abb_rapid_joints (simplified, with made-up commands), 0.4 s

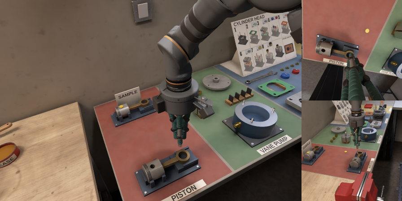R joints 85 -99 40 97 -14 51 -59, 459 -63 119, 0 0 -100, 86 -50 0, 13. Torso joints 823. Camera 115 137 578, 75 -26 -61, -40 -91 -11
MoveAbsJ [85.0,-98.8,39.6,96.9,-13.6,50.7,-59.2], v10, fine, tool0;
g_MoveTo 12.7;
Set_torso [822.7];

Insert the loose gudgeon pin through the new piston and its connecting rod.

MoveAbsJ [81.8,-108.5,41.0,93.7,-13.9,52.9,-47.2], v300, fine, tool0;
g_MoveTo 7.1;
Set_torso [824.5];
